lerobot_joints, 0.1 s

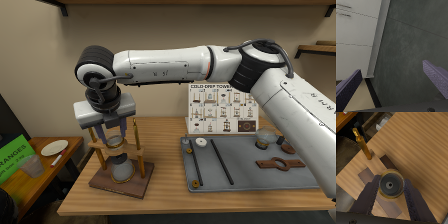R joints 114 16 -97 93 -91 80 70, 529 -9 1099, 42 5 -91, 13 -99 0, 49. L joints -54 5 -25 46 104 -43 -83, -319 -28 602, -19 -84 -50, -20 54 -82, 128. Torso joints 386. Base. Head -24 30. Camera 153 -37 1381, 79 -36 -50, -41 -91 0
{"right_j1.pos": 113.7, "right_j2.pos": 16.0, "right_j3.pos": -96.5, "right_j4.pos": 93.0, "right_j5.pos": -90.7, "right_j6.pos": 80.4, "right_j7.pos": 70.2, "right_grip.pos": 38, "left_j1.pos": -54.1, "left_j2.pos": 4.5, "left_j3.pos": -25.2, "left_j4.pos": 45.9, "left_j5.pos": 104.2, "left_j6.pos": -43.4, "left_j7.pos": -83.3, "left_grip.pos": 100, "t1.pos": 386.3, "forward.pos": 0.0, "left.pos": 0.0, "turn_left.pos": 0.0, "pan.pos": -24.3, "tilt.pos": 29.8}

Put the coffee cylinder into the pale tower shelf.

{"right_j1.pos": 112.5, "right_j2.pos": 16.2, "right_j3.pos": -97.3, "right_j4.pos": 94.0, "right_j5.pos": -92.0, "right_j6.pos": 79.4, "right_j7.pos": 71.2, "right_grip.pos": 31, "left_j1.pos": -54.1, "left_j2.pos": 4.5, "left_j3.pos": -25.1, "left_j4.pos": 45.8, "left_j5.pos": 104.3, "left_j6.pos": -43.5, "left_j7.pos": -83.4, "left_grip.pos": 100, "t1.pos": 386.3, "forward.pos": 0.0, "left.pos": 0.0, "turn_left.pos": 0.0, "pan.pos": -24.2, "tilt.pos": 29.9}
